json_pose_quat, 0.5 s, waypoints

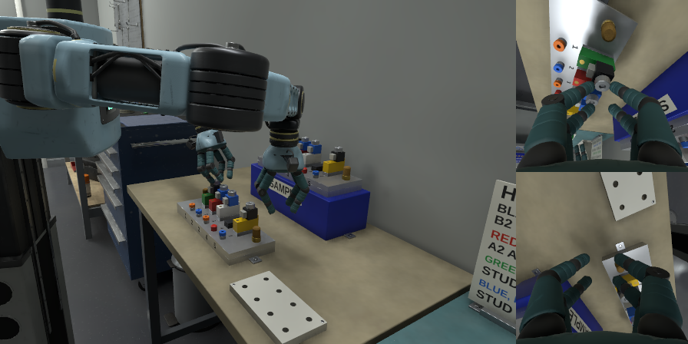R 467 -99 991, 0 0 -100, -100 4 0, 32, tips 19 -24 131, 19 24 131, -19 24 131, -19 -23 131. L 362 165 971, 25 -28 -93, 75 67 -1, 19, tips 18 18 132, 19 -17 132, -19 -18 132, -19 18 131. Base. Camera 264 -788 1288, 20 93 -30, 98 -21 2
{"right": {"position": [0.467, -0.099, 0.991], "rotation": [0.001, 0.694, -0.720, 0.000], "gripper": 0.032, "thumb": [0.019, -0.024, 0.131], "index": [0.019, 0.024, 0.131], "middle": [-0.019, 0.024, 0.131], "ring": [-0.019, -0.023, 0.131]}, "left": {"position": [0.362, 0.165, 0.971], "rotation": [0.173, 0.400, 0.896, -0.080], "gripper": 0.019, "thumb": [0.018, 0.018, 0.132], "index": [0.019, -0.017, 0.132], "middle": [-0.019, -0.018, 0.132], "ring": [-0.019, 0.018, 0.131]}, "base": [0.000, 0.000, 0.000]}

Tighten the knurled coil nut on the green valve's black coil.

{"right": {"ring": [-0.019, -0.024, 0.130]}, "left": {"position": [0.347, 0.163, 0.970], "rotation": [0.107, 0.801, 0.568, -0.155], "gripper": 0.001, "thumb": [0.018, 0.006, 0.127], "index": [0.019, -0.001, 0.124], "middle": [-0.019, -0.003, 0.125], "ring": [-0.019, 0.003, 0.125]}}
